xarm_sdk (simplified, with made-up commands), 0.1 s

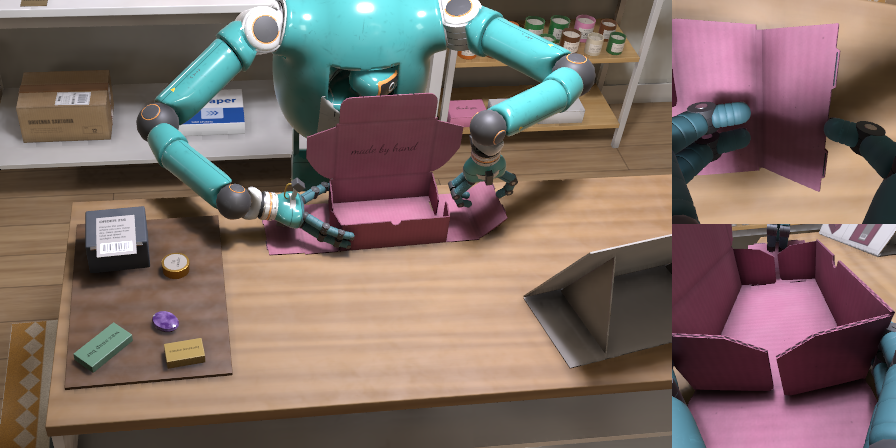R 499 -96 40, -3 97 -25, 100 3 -3, 126, tips 0 -93 134, 12 74 145, -12 76 145. L 478 219 48, -20 14 -97, -2 99 15, 55, tips 0 39 132, 12 -32 130, -12 -33 131. Base. Camera 1993 -357 1373, -73 12 -67, 13 99 5
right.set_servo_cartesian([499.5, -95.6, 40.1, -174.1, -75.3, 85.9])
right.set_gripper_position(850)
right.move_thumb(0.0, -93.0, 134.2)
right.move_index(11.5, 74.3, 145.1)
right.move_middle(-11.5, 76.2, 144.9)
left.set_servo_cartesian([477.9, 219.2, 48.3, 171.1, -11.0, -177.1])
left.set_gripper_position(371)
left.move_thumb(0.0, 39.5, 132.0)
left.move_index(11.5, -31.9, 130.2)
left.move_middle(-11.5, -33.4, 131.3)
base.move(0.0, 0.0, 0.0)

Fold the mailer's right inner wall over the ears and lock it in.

right.set_servo_cartesian([497.8, -93.0, 36.2, -173.0, -75.3, 85.4])
right.move_thumb(0.0, -66.7, 147.0)
right.move_index(11.5, 43.9, 152.3)
right.move_middle(-11.5, 53.1, 151.8)
left.set_servo_cartesian([479.3, 200.9, 61.0, 176.9, -12.0, -177.7])
left.set_gripper_position(282)
left.move_thumb(0.0, 26.5, 128.5)
left.move_index(11.5, -32.6, 130.6)
left.move_middle(-11.5, -31.9, 130.5)
base.move(0.1, 0.1, 0.0)
